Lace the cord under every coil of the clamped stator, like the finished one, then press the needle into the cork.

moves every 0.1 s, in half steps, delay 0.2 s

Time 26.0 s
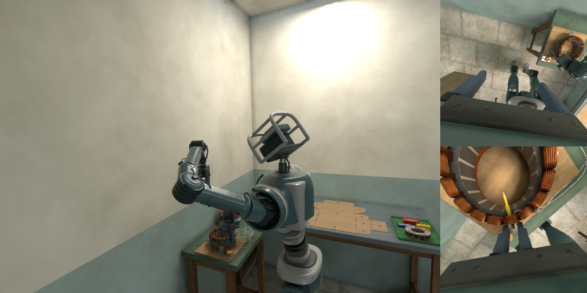C506 R507680581500600500590500543017e567632626 L474584513501600499550500586110e471554442

hold
hold
hold
hold
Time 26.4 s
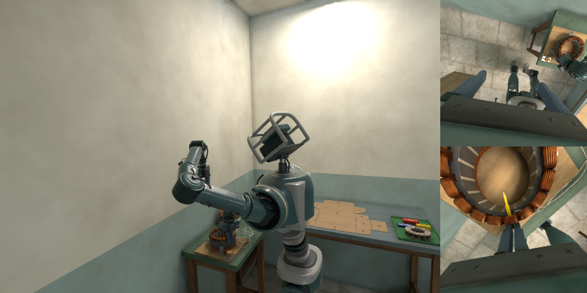C506 R507680581500600500590500543005e567632626 L474584513501600499550500586110e471554442

R506498491
R518494470500496500500
R527494451
R529496447500496500500
R515500450500504500500
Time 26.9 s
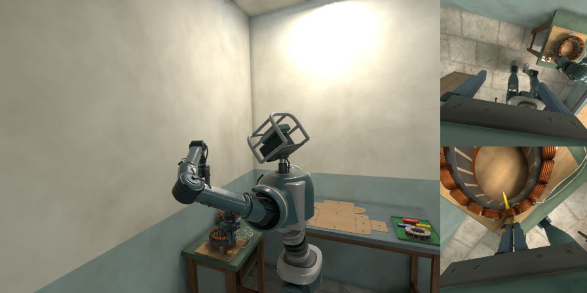C506 R510679575500600500589500545005e567633624 L474584513501600499550500586110e471554442

R491500453500520500500e466506477
R469500461499532498500e455500475
R457500474499536498500
R453500487498536501500
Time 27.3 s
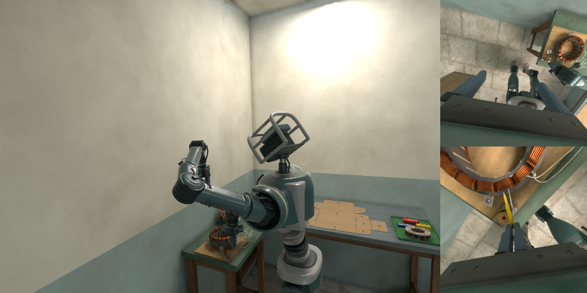C506 R509679566500600500594500534005e561635620 L474584513501600499550500586110e471554442

R452500498500536503500e468488486
R460500519501528502500e479476505
R477500546500514500500
R492500560
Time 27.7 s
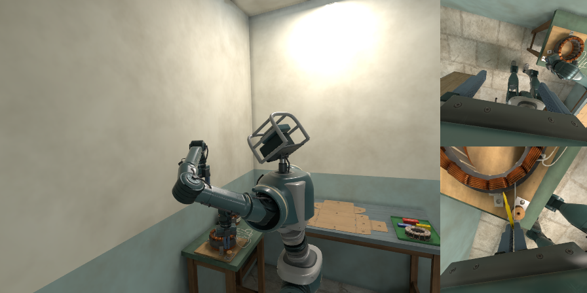C506 R499679567500600500600500509005e554633617 L474584513501600499550500586110e471554442

R496498557
R496500542
R497504527
R498504514500500500510
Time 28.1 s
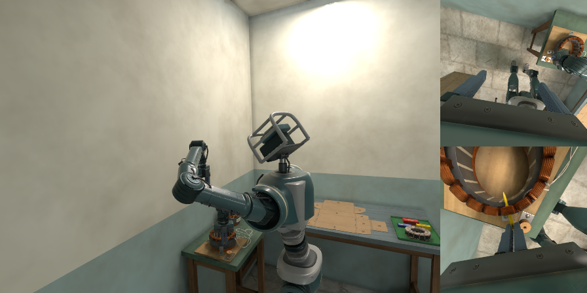C506 R498679578500600500600500508005e558630622 L474584513501600499550500586110e471554442

R500502507501500502509
hold
hold
R500488497500500500503
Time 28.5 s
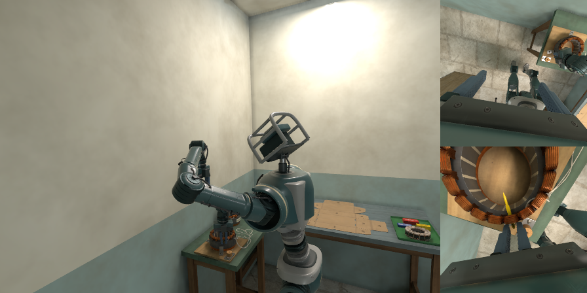C506 R498679579500600500600500508014e559630623 L474584513501600499550500586110e471554442

R502464496
R499456516
R494470553
R494490571
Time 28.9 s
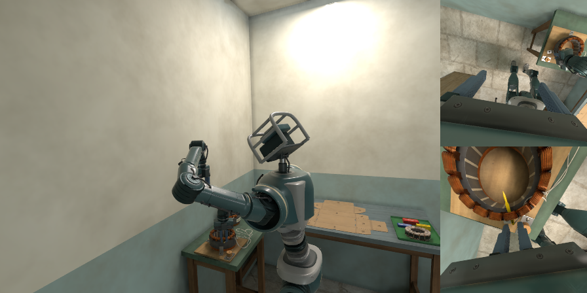C506 R498673581500600500600500509017e559628624 L474584513501600500550500586110e471554442

R494500561
R497502537
R499502516
hold
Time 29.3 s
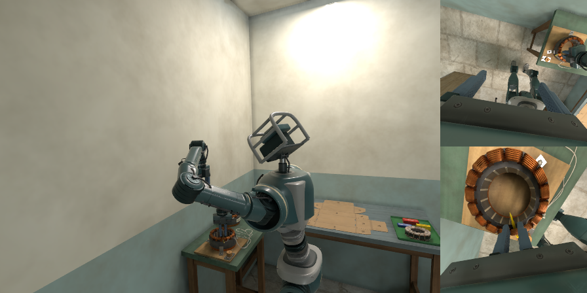C506 R497673591500600500600500509017e562624629 L474584513501600499550500586110e471554442

hold
hold
R498518501499496498500
R497536502499494498500
R497536502500494500500
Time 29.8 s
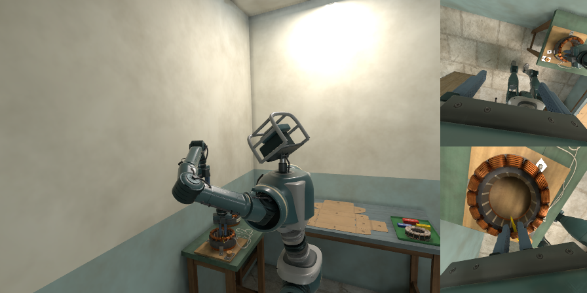C506 R497674592500600500600500509017e563625629 L474584513501600499550500586110e471554442

R498524501501494502500
R500512500
R500504500
hold
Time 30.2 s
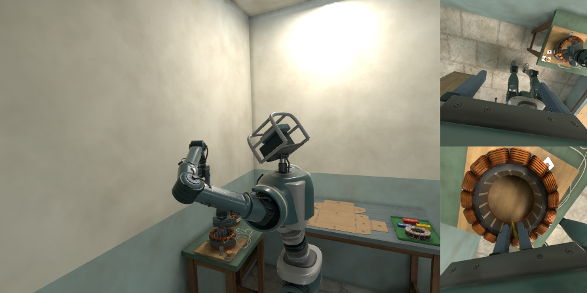C506 R496680592500600500599500513017e563626628 L474584513501600499550500586110e471554442

R500500500500500500483
hold
hold
hold
R500498503
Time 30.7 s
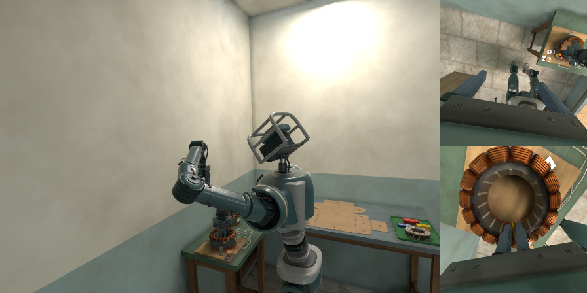C506 R496680592500600500599500513006e563626628 L474584513501600499550500586110e471554442

R500496520500504500500
R499492540500506500500
R497494551500508500500
R499496553500508500500
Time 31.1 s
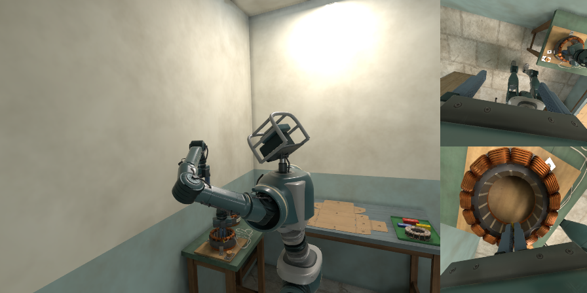C506 R496679595500600500599500512005e564625629 L474584513501600500550500586110e471554442

R499498547500518500500
R500500537500530500500
R502502520500536500500e509510499
R504500505500536500500
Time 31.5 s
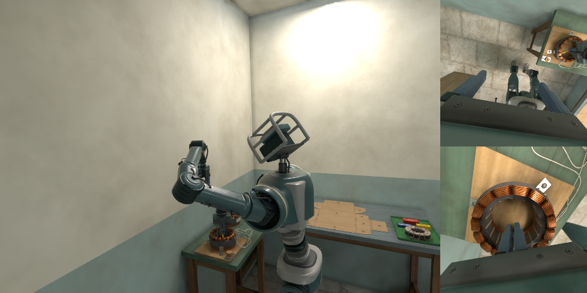C506 R496679606500600500600500498005e567624631 L474584513501600499550500586110e471554442

R501500487500536500500
R496500474502532499500
R491500460502520499500
R486500453500508500500
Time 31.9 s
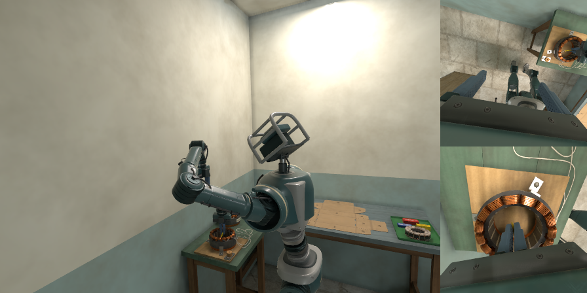C506 R496679605500600500597500475005e567626630 L474584513501600499550500586110e471554442

R485500452
R486500456
R489502468
R493504480500500500510
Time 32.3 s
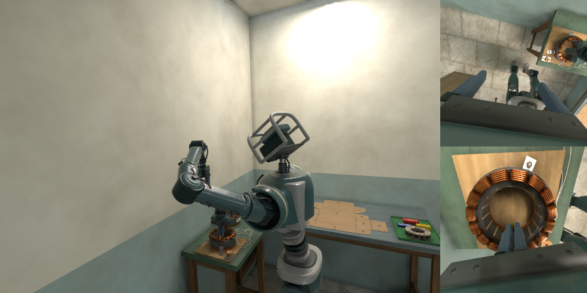C506 R494679596501600500595500469005e562628626 L474584513501600499550500586110e471554442

R497504492500500500509
hold
hold
R500496500500500500503
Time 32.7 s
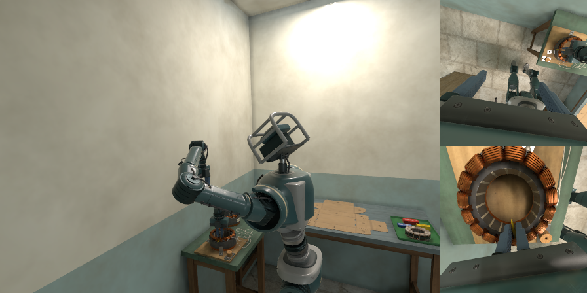C506 R492679592501600500595499470014e560629625 L474584513501600499550500586110e471554442

R501476502
R499456498
R491462470
R481484440
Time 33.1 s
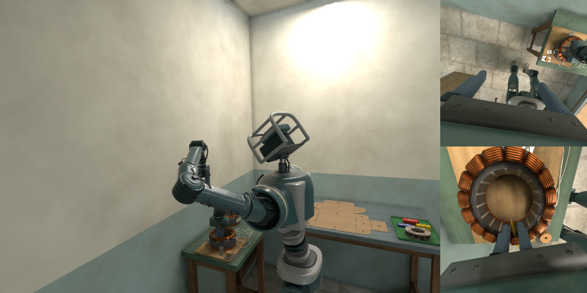C506 R492676592500600500595500469017e560627626 L474584513501600499550500586110e471554442

R479498436
R485502454
R494502477
R499502491
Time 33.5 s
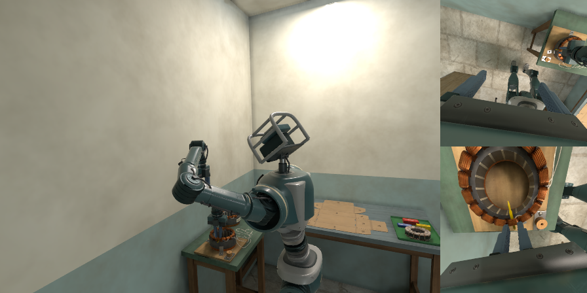C506 R489673581501600500595500470017e552628620 L474584513501600499550500586110e471554442

hold
hold
R498520501498502501500
R498536501498504501500e509520491
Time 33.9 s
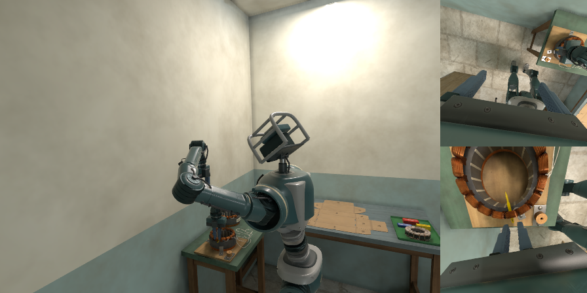C506 R488673580501600500595500469017e552628620 L474584513501600499550500586110e471554442

R500538503500504500500
R498524501500504500500
hold
R500504500
